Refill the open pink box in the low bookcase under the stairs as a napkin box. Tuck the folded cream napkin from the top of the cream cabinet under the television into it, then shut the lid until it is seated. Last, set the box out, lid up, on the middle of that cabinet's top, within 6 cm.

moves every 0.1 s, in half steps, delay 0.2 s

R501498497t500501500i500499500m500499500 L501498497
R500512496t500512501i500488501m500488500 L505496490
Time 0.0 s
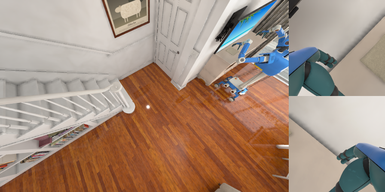C565 R999832710500600500452500588096t515488623i521606624m504606625e999825687 L932851662500600500548500412096t515512623i521394624m504394625e919848575

R502534493t500511501i500487501 L511496479e496490482
R503558490t500514501i500487501m500488500 L515496467e493480464
R504572488t500513500i500488500m500488500 L519498461e492478456
R501576487t500512500i500489500m500488500 L519498459e496488465
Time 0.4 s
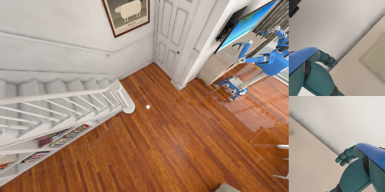C565 R999839710500600500452500588079t515500624i521592626m504594625e999827685 L934851659500600500548500412096t515512623i521394624m504394625e918846572

R502572489t500512500i500490500m500488500 L516498464
R501558491t500501500i500501500m500499500 L513498472
R500546494t500509499i500495499m500498499 L511496477
R500528494t500503500i500495500m500495500 L508498482
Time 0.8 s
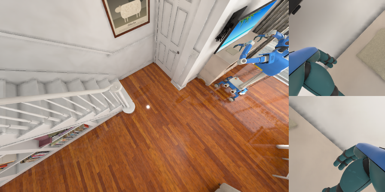C565 R999853708500600500452500588054t515513625i521581626m504582625e999833683 L937851652500600500548500412096t515512623i521394624m504394625e917845565

R500512496i500495500m500495500
Rt500501500i500498500m500495500
Rt501510499i500494499
Rt501519497i500488498m500495499
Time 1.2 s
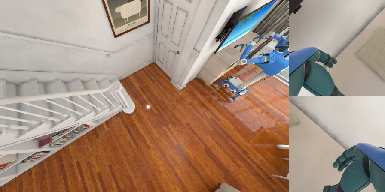C565 R999857707500600500452500588046t515516624i521577625m504578625e999834682 L938851650500600500548500412096t515512623i521394624m504394625e917845564

Rt500503500i500497500m500498500
Rt499493501i500505501m500501501
R503494497 L501494497
R503494497 L503494497
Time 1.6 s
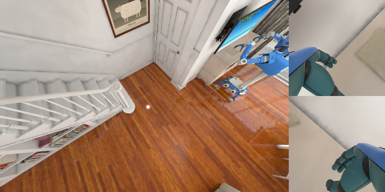C565 R999857707500600500452500588038t515522624i521573625m504576625e999834682 L938851650500600500548500412096t515512623i521394624m504394625e917845564

Rt500497500
L501496497
hold
hold
L501498497 B498500500
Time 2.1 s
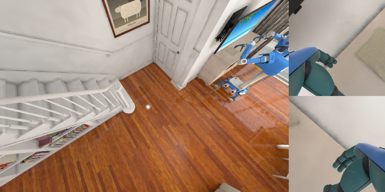C565 R999857707500600500452500588044t515517624i521576626m504576626e999834682 L938851650500600500548500412096t515512623i521394624m504394625e917844564

B489503500
B476506500
B468509500
B471508500
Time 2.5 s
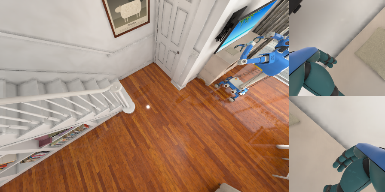C565 R999858704500600499452501588044t515517624i521576626m504577626e999834677 L939851647500600499548499412096t515512623i521394624m504394625e919844559

B482505500
B494503500
B500504500
B501508500
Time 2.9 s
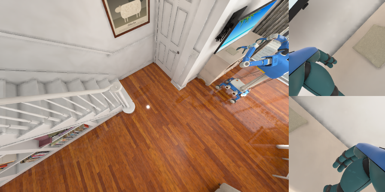C565 R999856693500600500452500588044t515517624i521576626m504577626e999834669 L941850636500600500548500412096t515512623i521394624m504394625e920844551

B500512500
B499516500
B499519500
B499523501
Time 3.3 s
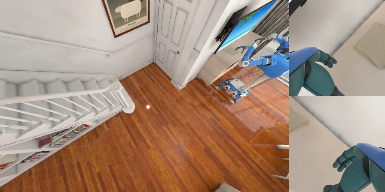C565 R999857691500600500452500588044t515517624i521576626m504577626e999834667 L937850634500600500548500412096t515512623i521394624m504394625e916844549

B499527501
B499531501
B499534501
B498537501
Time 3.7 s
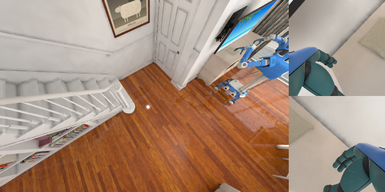C565 R999857687500600500452500588044t515517624i521576626m504577626e999834661 L928851629500600499548499412096t515512623i521394624m504394625e907845543

B498540501
B498544501
B498547501
R497496497 B497550501
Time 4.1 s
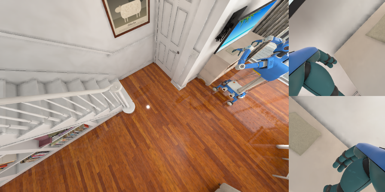C565 R999857678500600500452500588044t515517624i521576626m504577626e999834653 L914850620500600500548500412096t515512623i521394624m504394625e893844534

B497553501
B498556501
B498559502
B497561502
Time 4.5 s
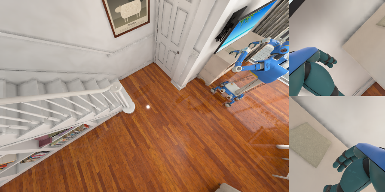C565 R999857664500600500451500587044t515517624i521576626m504577626e999834642 L892850606500600500549500413096t515512623i521394624m504394625e874844522

B497563502
B497566502
B497567501
B497570501
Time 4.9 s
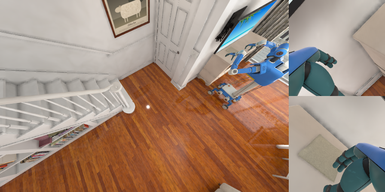C565 R984857652500600500451500587044t515517624i521576626m504577626e999834628 L872851594500600500549500413096t515512623i521394624m504394625e852844507

B497571502
B496573502
B496575502
B496575502
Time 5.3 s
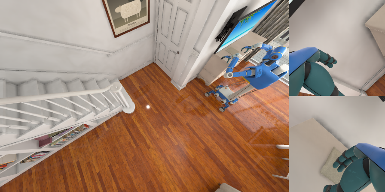C565 R958857637500600500451500587044t515517624i521576626m504577626e999834613 L846851577500600500549500413096t515512623i521394624m504394625e826844491

B497576502
B497577502
B496578502
B496580502
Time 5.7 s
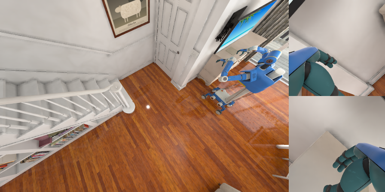C565 R930857619500600500450500587044t515517624i521576626m504577626e999834596 L818851559500600500550500413096t515512623i521394624m504394625e800844473

B496579502
B497579502
B496579502
B496579502
